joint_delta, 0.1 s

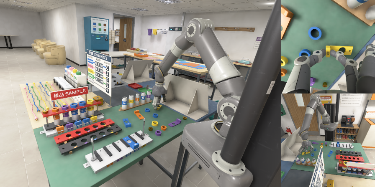R joints -7 39 -4 100 -11 46 38, 631 38 841, 3 -3 -100, 70 -72 4, 9, tips 0 -18 175, 30 118 163, 0 15 178, -30 118 163. Torso joints 725. Base. Camera -275 549 1347, 86 -35 -37, -35 -94 8

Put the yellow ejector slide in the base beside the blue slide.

R472471506521485515497491t500509497i500492506m500486494r500492506 B500500500
